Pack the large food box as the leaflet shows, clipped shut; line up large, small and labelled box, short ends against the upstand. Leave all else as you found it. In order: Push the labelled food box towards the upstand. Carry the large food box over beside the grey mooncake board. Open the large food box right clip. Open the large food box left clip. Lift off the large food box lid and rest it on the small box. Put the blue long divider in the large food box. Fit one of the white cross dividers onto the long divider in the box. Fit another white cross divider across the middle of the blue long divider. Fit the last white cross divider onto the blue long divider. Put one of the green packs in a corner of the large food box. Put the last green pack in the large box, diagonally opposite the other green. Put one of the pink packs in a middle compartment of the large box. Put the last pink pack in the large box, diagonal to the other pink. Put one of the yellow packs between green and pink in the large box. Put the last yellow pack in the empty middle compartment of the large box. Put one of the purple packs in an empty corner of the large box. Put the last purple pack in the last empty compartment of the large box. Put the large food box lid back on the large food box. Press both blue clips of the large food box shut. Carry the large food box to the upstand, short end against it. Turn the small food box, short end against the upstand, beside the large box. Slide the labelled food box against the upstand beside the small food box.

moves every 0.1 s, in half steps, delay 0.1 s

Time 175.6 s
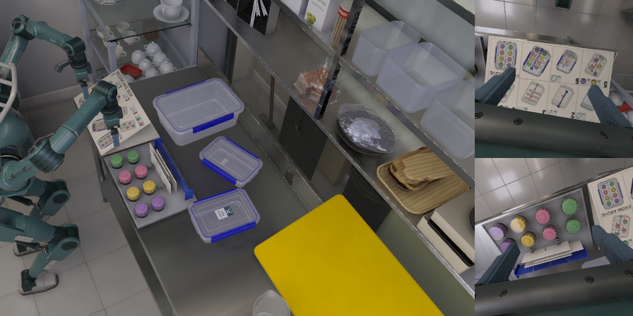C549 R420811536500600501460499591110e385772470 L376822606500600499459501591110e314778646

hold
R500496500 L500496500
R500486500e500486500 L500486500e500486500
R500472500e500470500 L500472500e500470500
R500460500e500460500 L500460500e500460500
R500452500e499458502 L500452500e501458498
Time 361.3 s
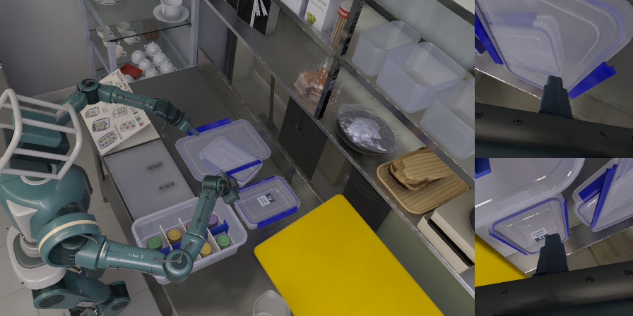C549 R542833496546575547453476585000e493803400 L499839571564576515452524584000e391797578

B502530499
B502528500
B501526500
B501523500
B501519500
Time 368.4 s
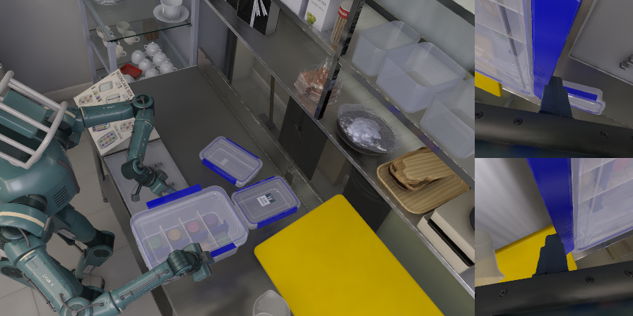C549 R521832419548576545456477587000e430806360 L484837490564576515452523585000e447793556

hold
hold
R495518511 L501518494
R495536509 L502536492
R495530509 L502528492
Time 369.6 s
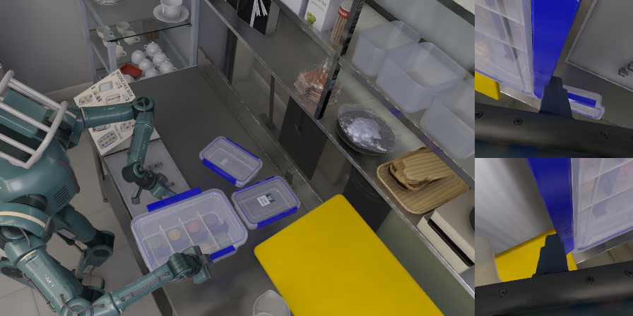C549 R521838419548576545456477587000e430808360 L484842490564576515453523585000e447796557

R498506513 L504506493
R496510512 L501508494
R495510511 L501508494
R495510511 L501508494
hold
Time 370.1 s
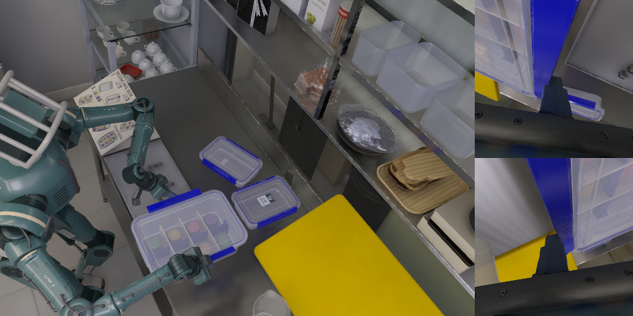C549 R522840419548576545456477587000e430809360 L484844490564576514453524585000e446798557

hold
R497500510
R500500504 L498498499
R503498499 L495498506
R505498491 L494498512
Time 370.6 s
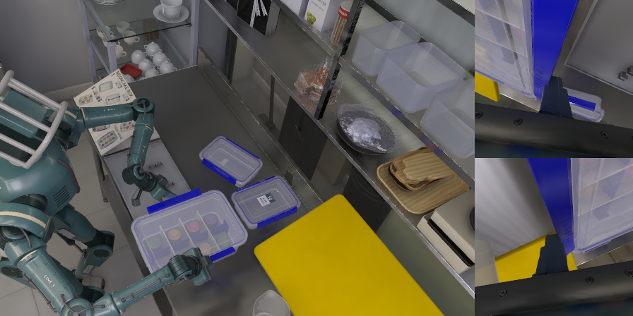C549 R522841419547576545455477586000e430809360 L484845490564576514453524585000e446798557

R507494486502500501500 L493494514498500499500
R509470487504496513500 L496470512487502503500e485480533
R505444494507492522500 L502446505478504507500e480474544
R490452520505494516500 L512456486484504505500
R479484536 L519486467
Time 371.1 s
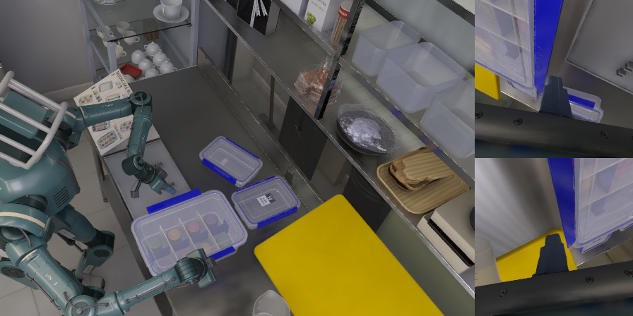C549 R523834417539578549455469584000e433806363 L483839493563578506454530584000e443795564

R485518524 L515516472
R497538505 L505536491498500499500
R502546496500498500500 L497546505
R502544496 L497544505500500500500
R498530504 L503530495
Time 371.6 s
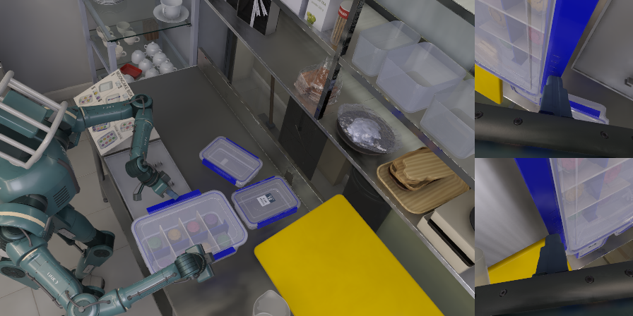C549 R521839421536578550454468583000e433808364 L485843489562578503455533583000e444799561

R493518514 L507518486
R488510519e497498496 L510510485
R486508522 L509510482
R493500519 L508512484
R494500517504498502500
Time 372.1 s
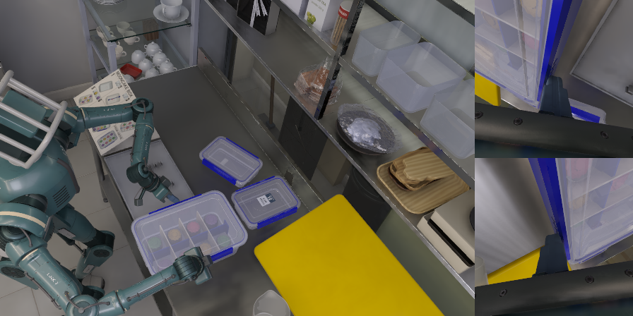C549 R520844423537579549455469584000e432810363 L486847487562578505454532583000e445801559

hold
hold
R504466502 L499474502e496482512
R503434490502496501540 L487444507499504502540e495462518
R470430485497500487540 L469436482511500497540e515458470
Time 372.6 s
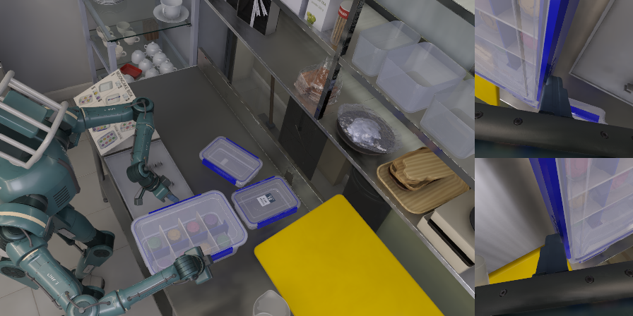C549 R521840422537579549455468584000e432809363 L486844488562579505454531583000e445800559

R427462481489502478540 L442464450526498498540
R409480480485504472533 L436478427532496498536e537448371
R409482485485504472500 L437480430532496498500e523422363
R437486492489502481500 L457484456523498498500e507440403
R474494498 L483494485509498500500e500476464
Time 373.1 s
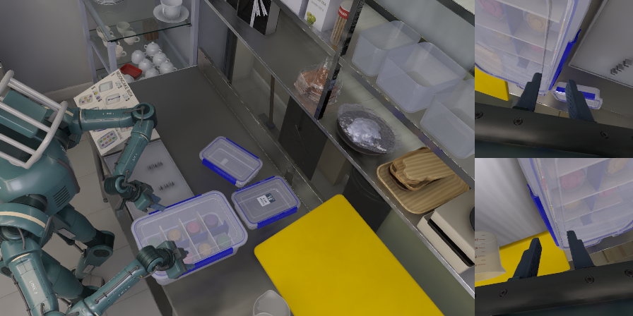C549 R501830418554574539453488587044e417804349 L471835473563574524453512587042e452786536

hold
hold
hold
hold
R533512515 L529508517e495482518
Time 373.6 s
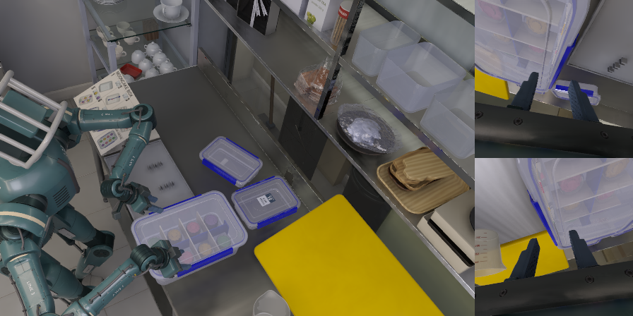C549 R500830418555574539452490587046e415804347 L471834473563574526452511587046e451783531

R562522527 L557516534e493474537
R575526534 L569518540
R571524532 L564518537
R551530524 L546524528500500500500
R531536514 L528534516
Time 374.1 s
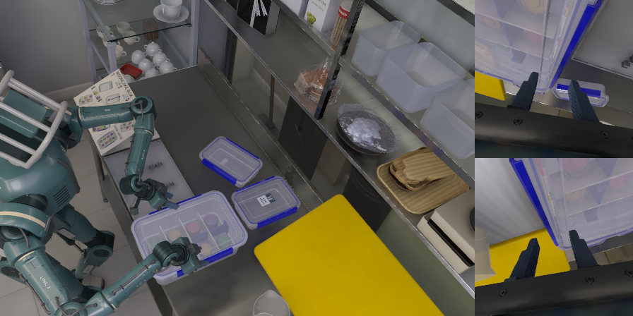C549 R516836425555574539452489587046e426807357 L485839481562574526452510587046e450781539

R515530505 L512532506
R504520502 L504524502500500500464
R500516500 L500512500
R500514500 L497508501
hold
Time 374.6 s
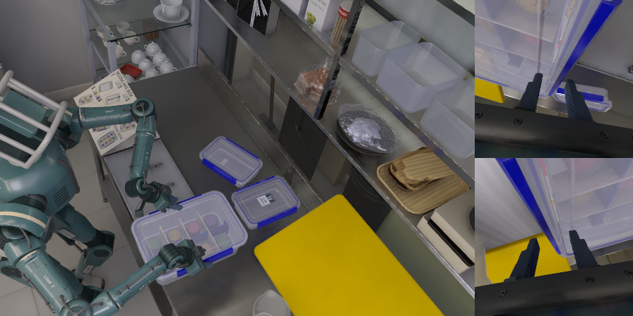C549 R518842426555574539452489587046e429810360 L488844482563574525452511587030e451784541

hold
hold
R502510501497500501464
hold
hold
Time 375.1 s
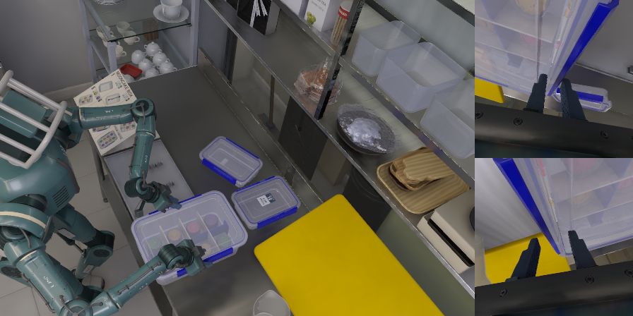C549 R518842427555573540452489587039e429810360 L488844482563573525452511587022e451785541

hold
R504508493500502500500
hold
hold
hold
R501484498 L502482501
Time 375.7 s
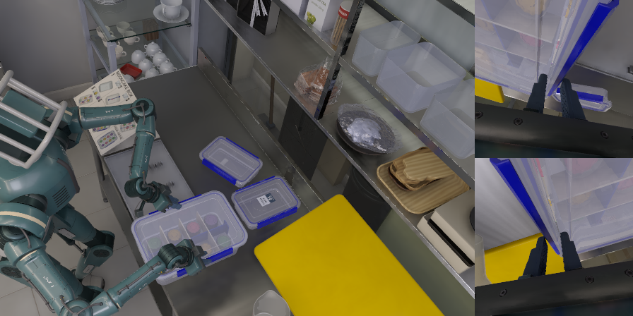C549 R518842427555573540452489587021e429811360 L488844482563573525452511587022e451785541

R499454502 L504454497e496470500
R501416503 L504418497e492454503
R497394505 L496398498e488446505
R498392504501500498500 L496394498e487446504
R501394503 L500394496e486448502
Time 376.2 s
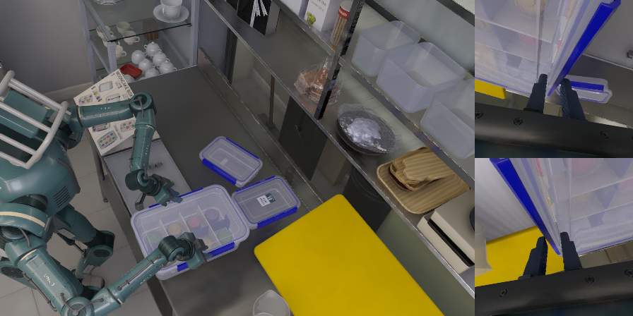C549 R518829427555575538453489588021e431805360 L488831482561575526451509587022e449777542

R501394503 L502394496500500496500e484450501
R496400503 L497400496e484456501
R496432503 L496434498e488470501
L497472496
R499494502 L499494497
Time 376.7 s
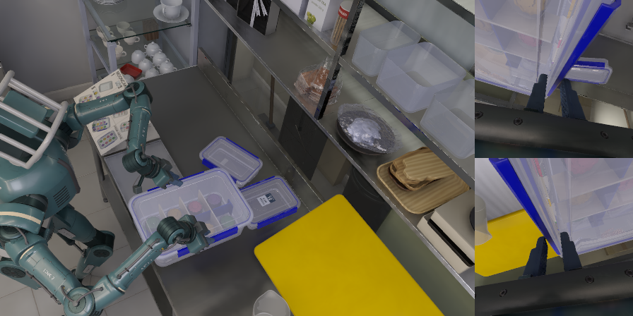C549 R518805427555574538453490588021e434795363 L488807482561575527451509587021e445765542

hold
hold
B500500501
B499504506
B498512515
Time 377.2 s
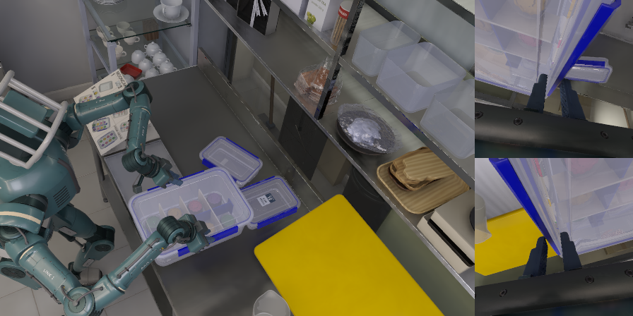C549 R518805427555574538453490587021e434795363 L488807482561574527451509587021e445765542

B496521525
L497494505497502496500 B494526532
B494528535
L497494496 B495525532
B496520525
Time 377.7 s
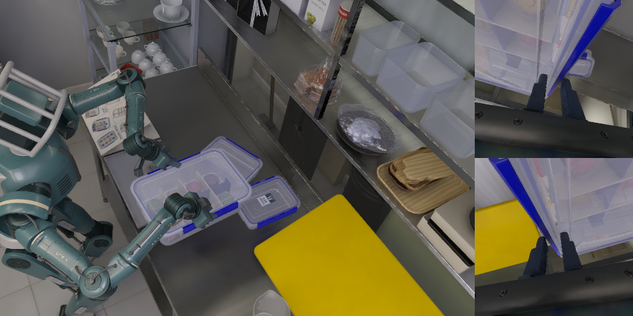C549 R519805453551574543445490583021e441795381 L484807505559574533443509582021e436765560

B497511514
hold
B500500501
B500501502
B500503504
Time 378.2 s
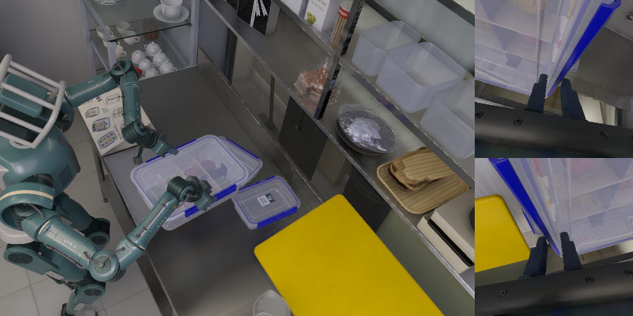C549 R518805466549574546441490580021e444795391 L481807516557574536439509579021e430765570

B499504505
B499505506
B499506507
B499507508
B498507509
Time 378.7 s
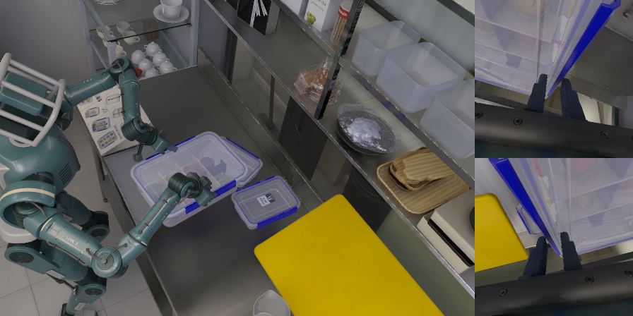C549 R518805471548574547439490579021e446795395 L479807521556574537437509577021e427765573

B498508510
B498509511
B499509512
B498510513
B498510513
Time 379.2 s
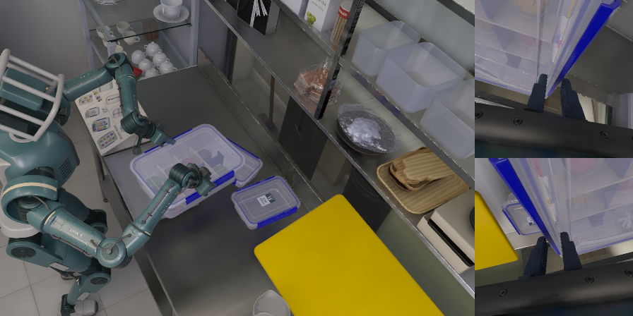C549 R517805482546574549436490576021e448795403 L476807530555574539434509575021e422765580

B498510512
B498510513
B498511513
B498511513
B498510513
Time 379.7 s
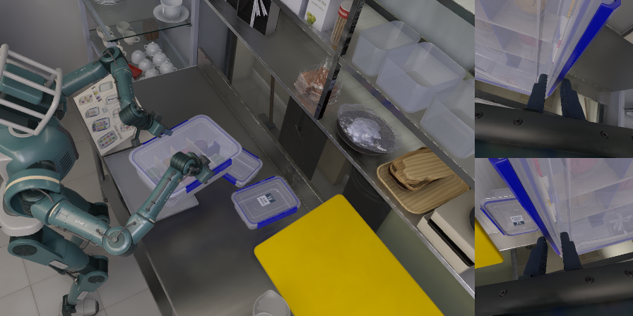C549 R515805495544574551432490573021e450795412 L472807541553574542431509572021e416765588

B498510513
B498509512
B498509512
B498509511
B499508510
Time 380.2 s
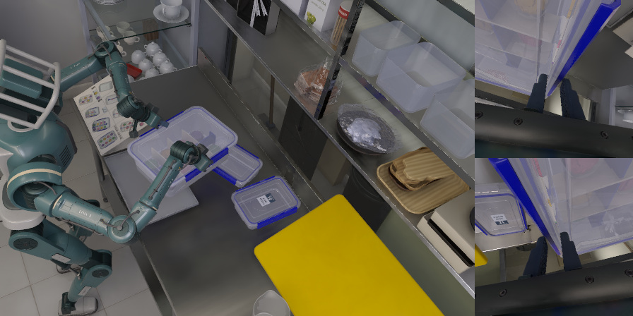C549 R513805508541574553429490570021e451795422 L467807552551574544427509568021e409765596

B499508510
B499507509
B498506507
B499505506
B499504505
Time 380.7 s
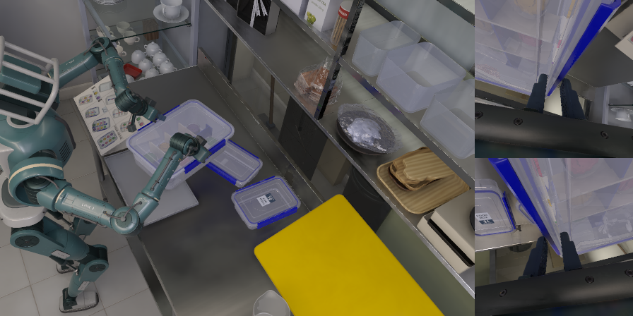C549 R510805517539574554427490567021e452795429 L464807560549574546425509566021e404765602

B500503504
B500502503
hold
hold
hold
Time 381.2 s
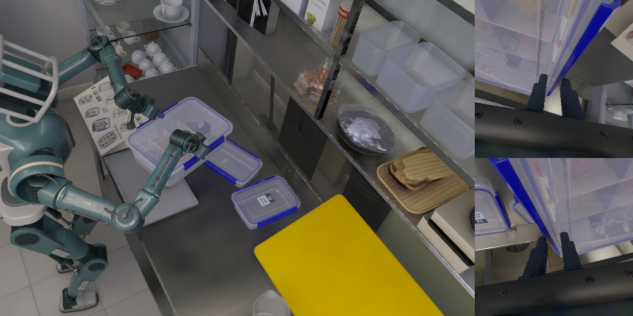C549 R510805521539574555426490566021e452795432 L462807563549574546424509565021e402765604

B499501501
hold
B500502502
B500502502
B500502503
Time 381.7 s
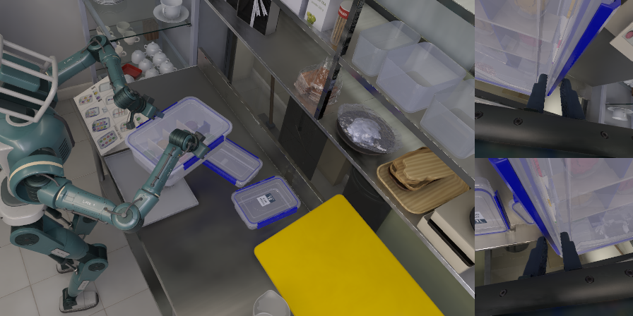C549 R509805522538574555425490566021e452795433 L462807563549574547424509564021e401765604

B499502503
B499503504
B499503504
B500503504
B500504504
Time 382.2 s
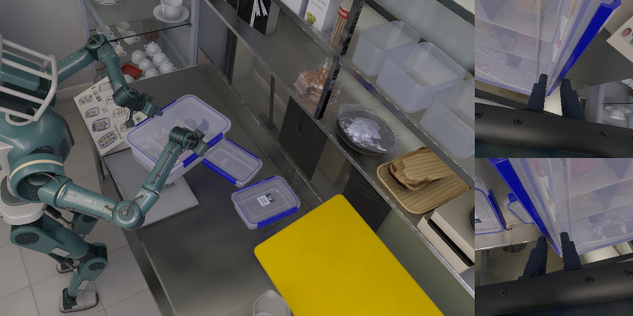C549 R508805525538574555425490565021e452795435 L460807566548574547423509563021e399765606

B499504505
B499504506
B499504506
B499505506
B499505506
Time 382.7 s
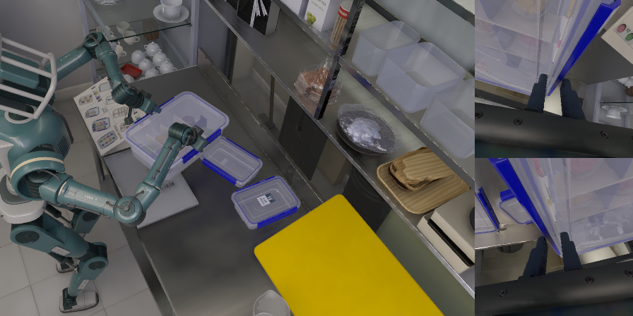C549 R507805530537574556423490563021e453795439 L458807570547574548422509562021e396765609

B499505506
B499505506
B499505506
B499505506
B499505507
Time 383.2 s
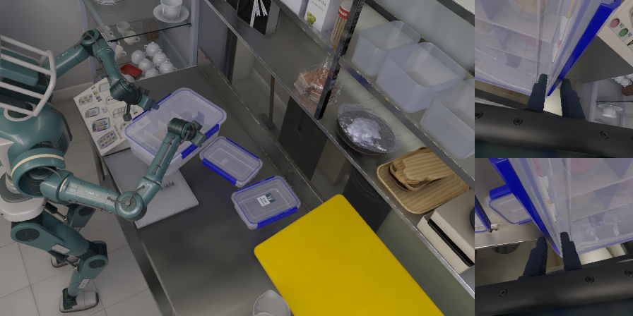C549 R505805536535574557422490562021e453795444 L455807575546574549421509560021e392765613

B499506507
B499506507
B499505507
B499505507
B499505506
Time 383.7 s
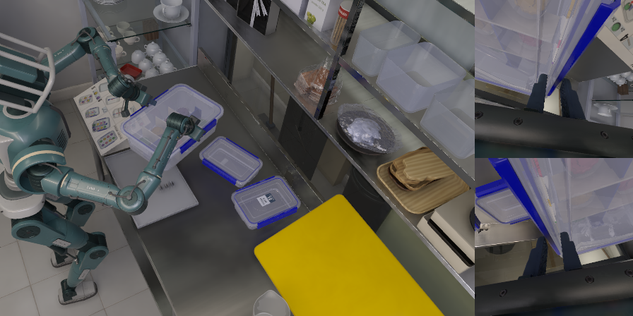C549 R502805543534574558420490560021e453795449 L452807580545574550419509558021e388765616

B499505506
B499505506
B499505506
B499505506
B499505506
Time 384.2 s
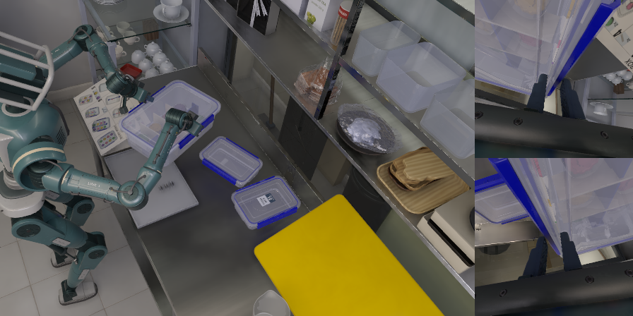C549 R500805549532574559419490558021e453795454 L449807585543574551418509556021e384765620

B499504506
B500504505
B500504505
B499504505
B499503504
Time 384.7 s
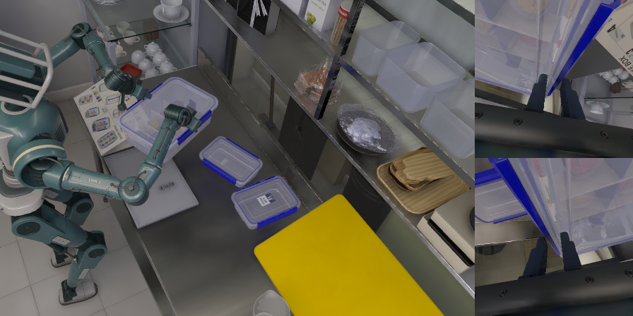C549 R498805554531574559418490556021e453795459 L446807589542574552417509554021e380765622

B499503504
B500503504
B500502503
B500502502
B499502502
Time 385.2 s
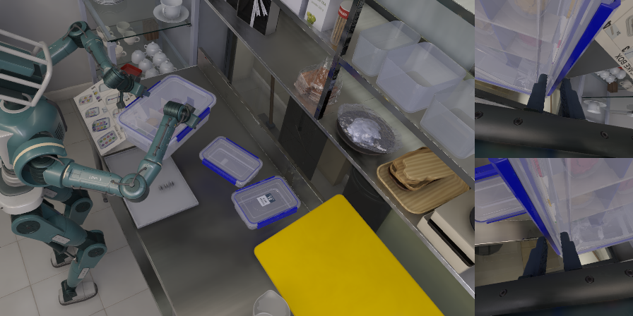C549 R497805558530574560417490555021e453795461 L444807592542574553416509553021e378765624

B499502502
hold
B500500501
hold
B500501501
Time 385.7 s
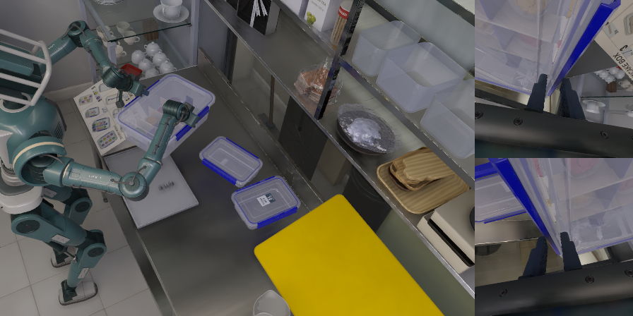C549 R496805559530574560417490554021e453795463 L443807593541574553415509553021e377765625

B500502502
B500503503
B499504505
B499504505
B499504505
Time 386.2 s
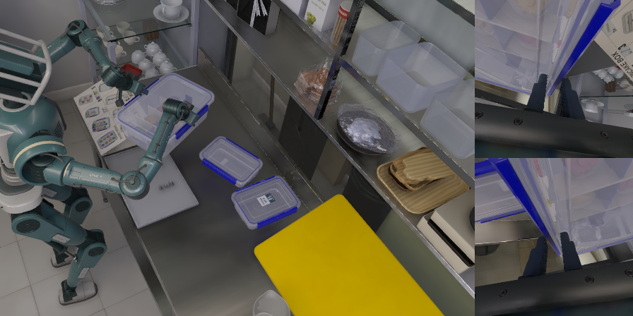C549 R495805561529574560416490553021e452795465 L442807595541574554415509552021e375765626

B500503504
hold
hold
hold
hold
